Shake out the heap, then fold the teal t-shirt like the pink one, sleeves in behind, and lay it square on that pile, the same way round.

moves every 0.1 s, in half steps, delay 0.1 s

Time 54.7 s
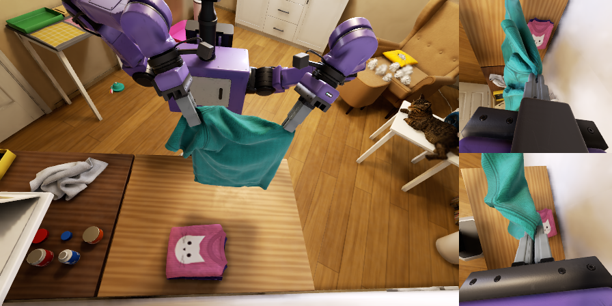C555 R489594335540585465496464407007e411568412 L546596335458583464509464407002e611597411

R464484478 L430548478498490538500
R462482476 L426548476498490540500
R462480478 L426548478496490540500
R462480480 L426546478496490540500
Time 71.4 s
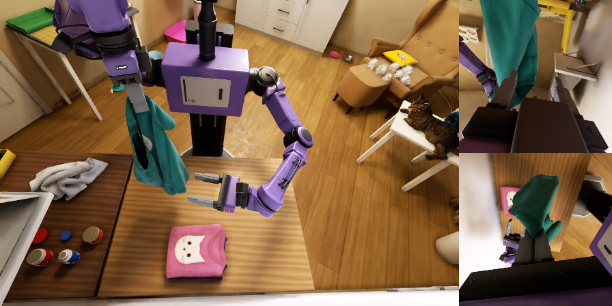C555 R460586336509599488471514595007e410579395 L487639313402505518482500402062e585653373

R504500510 L490498508500510500500
R508500516 L482498516500518500500
R512500522 L476498522500522500503
R514500524 L472498526500526500500
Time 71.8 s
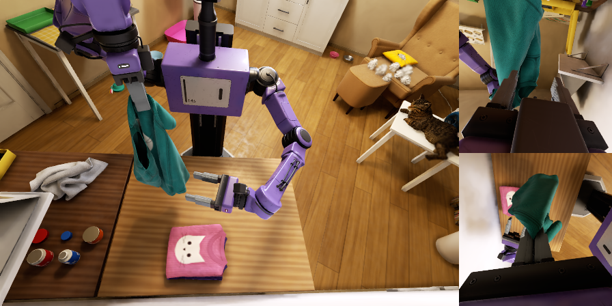C555 R461586338509599488471514595007e409579395 L485638315403504524476500403062e583653372

R514500526 L472498526500528500500
R514500526 L472496526500528500500
R514500526 L472496526500528500500
R514498526 L472498526500526500500e446494482
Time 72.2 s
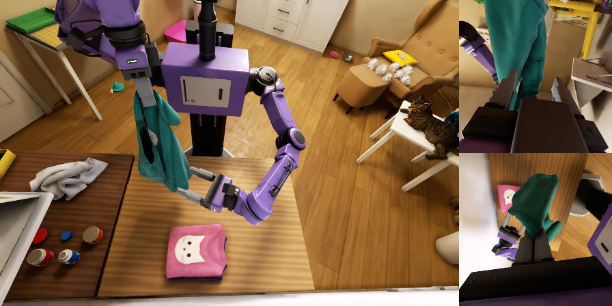C555 R464586342508599488471514595007e408578397 L480638320409504541459500409065e573650368

R514498526 L474496526500526500500
R514500526 L474498524500526500500
R514500526 L474498524500526500500
R512500522 L478498520500524500500
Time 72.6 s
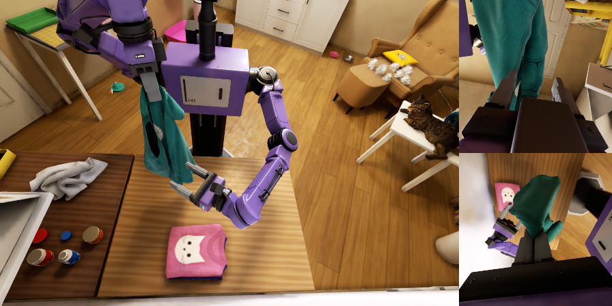C555 R466586346509599488471514595007e408577399 L476638323415504553447500415065e566650366

R508498516 L482498516500518500500
R506500510 L490498510
L496500504500504500500
L500498502
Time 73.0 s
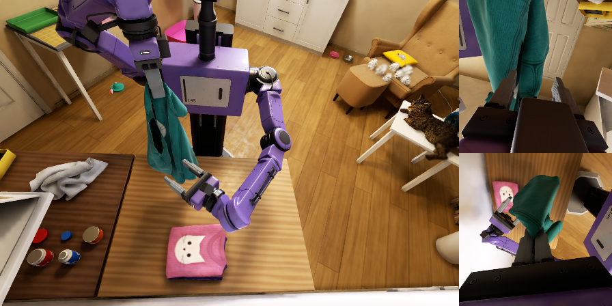C555 R467586349509599488471514595007e407576400 L473637326421504561439500421065e559647364

hold
hold
hold
hold
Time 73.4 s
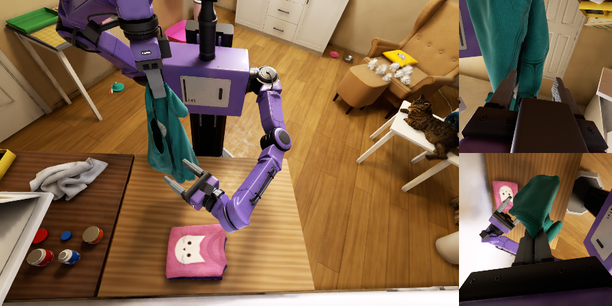C555 R467586349509599488471514595007e407576400 L473637326421504561439500421065e559647364

L500500500
hold
hold
L492500506
L484500512
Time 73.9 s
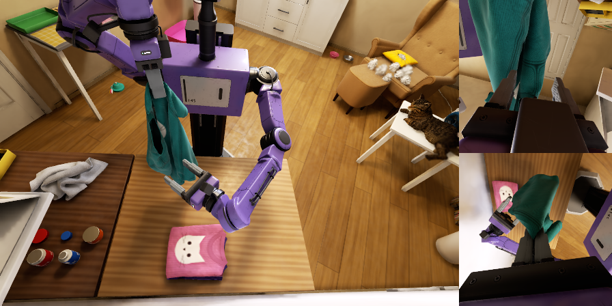C555 R467586349509599488471514595007e407576400 L473637326421504561439500421065e559647364

L474500522
L466500528
L460500532
L458500534e496516502
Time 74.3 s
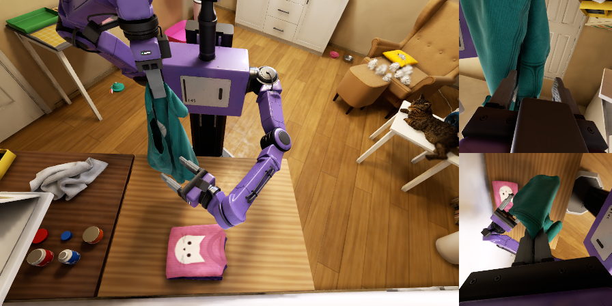C555 R467586349509599488471514595007e407576400 L470637329421504561439500421065e559648364

L458500534
L458498532
L464498528
L472500522
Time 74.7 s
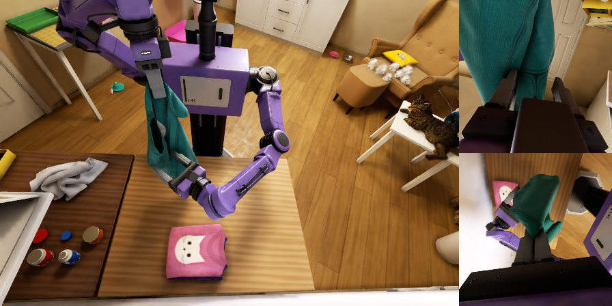C555 R467586349509599488471514595007e407576400 L463637334421504561439500421065e559650365

hold
L494500506
hold
hold
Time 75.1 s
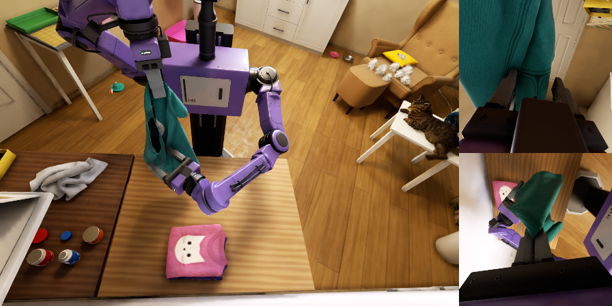C555 R467586349509599488471514595007e407576400 L459637337421504561439500421065e558650365

L500500500
hold
hold
hold
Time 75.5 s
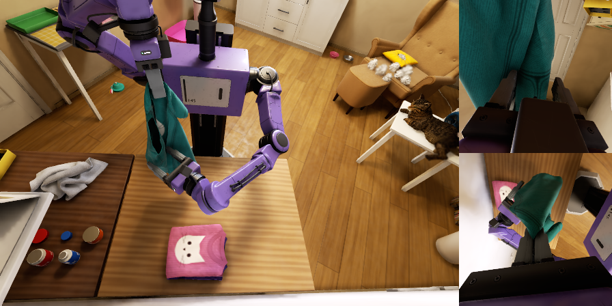C555 R467586349509599488471514595007e407576400 L459637337421504561439500421065e558651365

hold
hold
hold
hold
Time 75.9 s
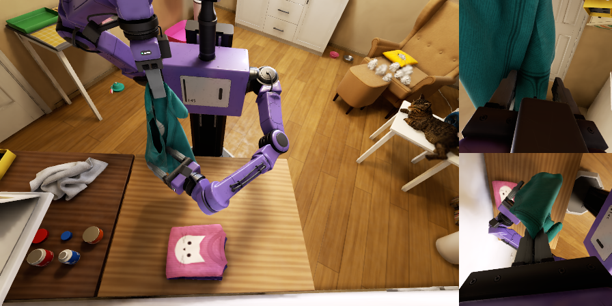C555 R467586349509599488471514595007e407576400 L459637337421504561439500421065e558651365

hold
hold
L500500500500500500466
hold
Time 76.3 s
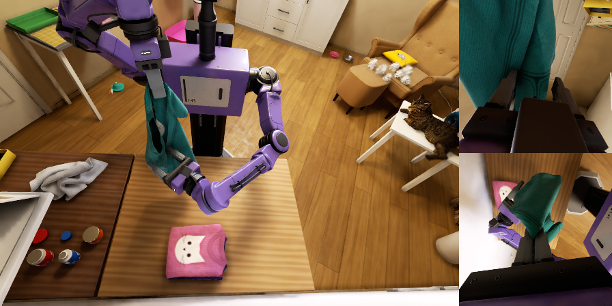C555 R467586349509599488471514595007e407576400 L459637337421504561439500421065e558651365

hold
hold
hold
hold
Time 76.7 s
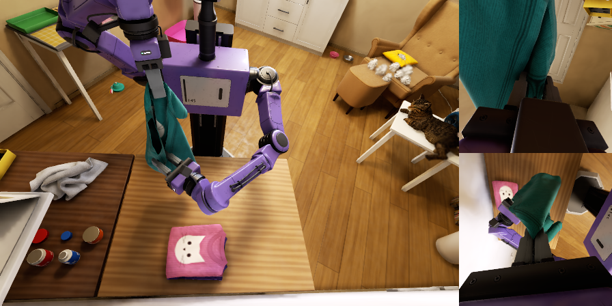C555 R467586349509599488471514595007e407576400 L459637337421504561439500421031e558650365

hold
hold
hold
hold
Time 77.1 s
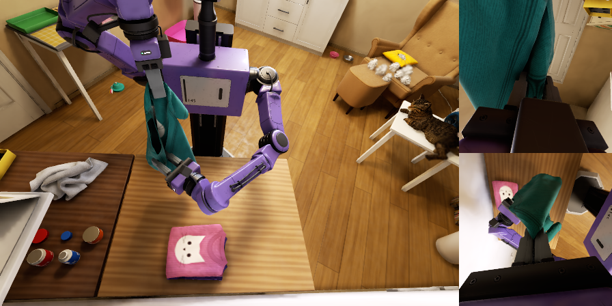C555 R467586349509599488471514595007e407576400 L459637337421504561439500421031e558650365

hold
hold
hold
hold
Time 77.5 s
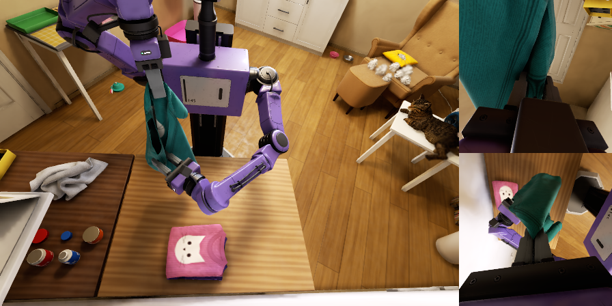C555 R467586349509599488471514595007e407576400 L459637337421504561439500421031e558650365

hold
hold
hold
hold
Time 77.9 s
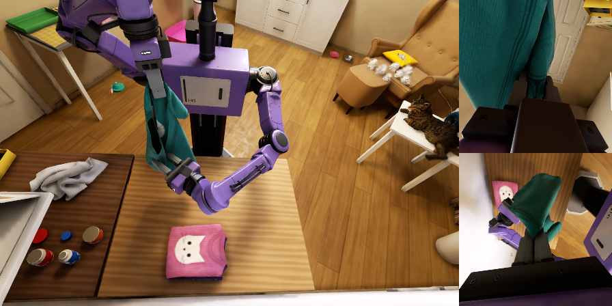C555 R467586349509599488471514595007e407576400 L459637337421504561439500421031e558650365

hold
hold
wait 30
L500498500500500500490
L500498500500500500490
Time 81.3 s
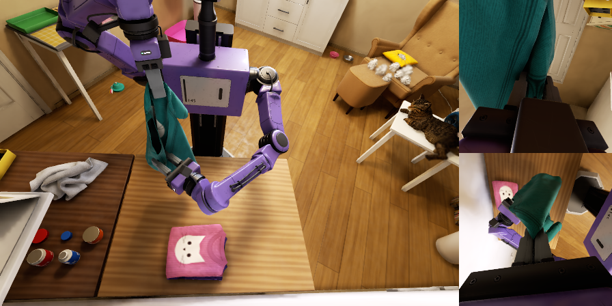C555 R467586349509599488471514595007e407576400 L459637337421504561439500421031e558650365

L500500500500500500490
L500500502500500500490
L500500502500500500492
L500500500500500500495
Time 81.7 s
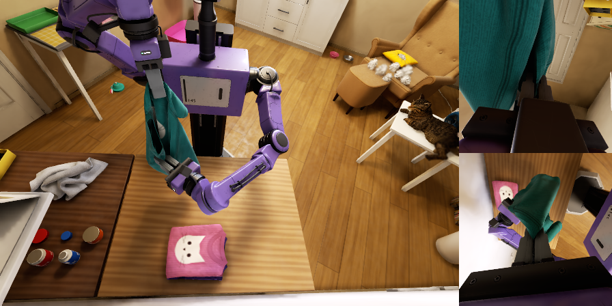C555 R467586349509599488471514595007e407576400 L459637337421504561439500421007e558650365

L500500500
hold
hold
hold
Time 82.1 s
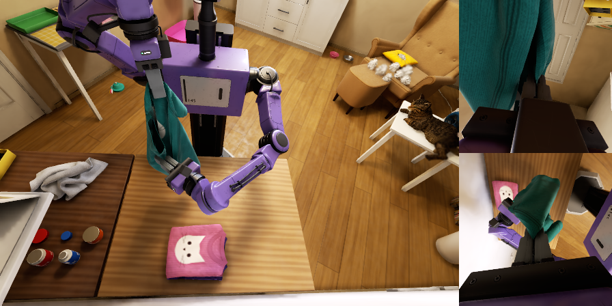C555 R467586349509599488471514595007e407576400 L459637337421504561439500421007e558650365

hold
hold
hold
hold
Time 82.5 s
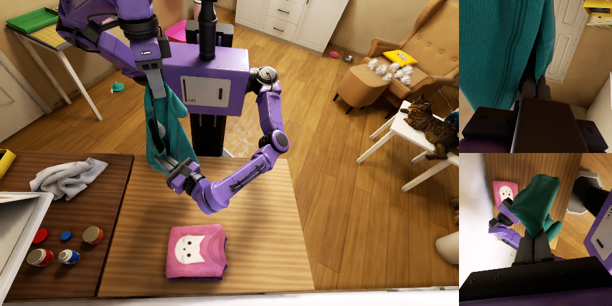C555 R467586349509599488471514595007e407576400 L459637337421504561439500421007e558650365

hold
hold
hold
hold
R500500498502516498500 L514498498500494496500
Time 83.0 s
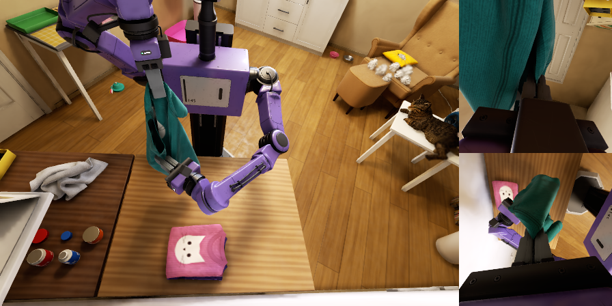C555 R467586349509599488471514595007e407576400 L459637337421504561439500421007e558650365

R500500496504532496500 L530494496500486494500
R500500494504544492500 L542492494498480492500e568506512
R502500494504548492500 L546490496498478492500
R502500494504548492500 L546490496498478492500
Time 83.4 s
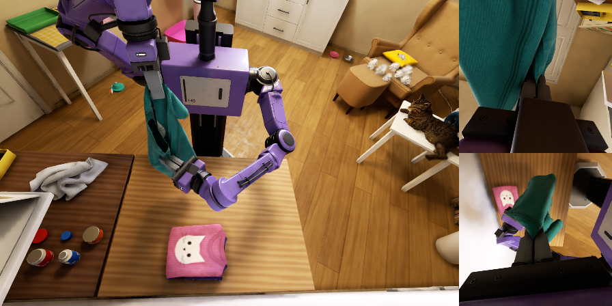C555 R467586348510599488492512599007e408575402 L464636336416508553447502415007e567651366

R498500492504548492500 L542488496498478492500
R498500492504548492500 L542488494498478492500
R500502494504548490500 L544486496498478492500
R502502494504548490500 L544486496498478492500
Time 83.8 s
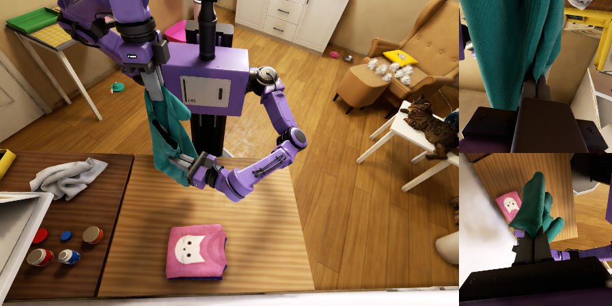C555 R467586347511599488517510598007e409573404 L471635336411512543457503410007e576650368

R500502494504546490500e500496508 L544486498498478490500e558490526
R500500494504546492500 L542486498498478490500
R500500492504548492500 L540484496498478490500
R500500492504548492500 L540482496498478492500
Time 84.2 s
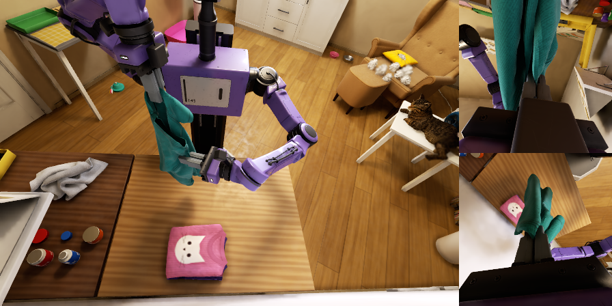C555 R467587345513598487543506590007e409572405 L478632335407517531469504405007e586648372

R500502494504548492500 L542482496498478492500
R500502494504548492500 L542482498498478492500
R500502494506548490500e502494508 L540482498498478492500
R500500494506548490500 L540482500498482488500
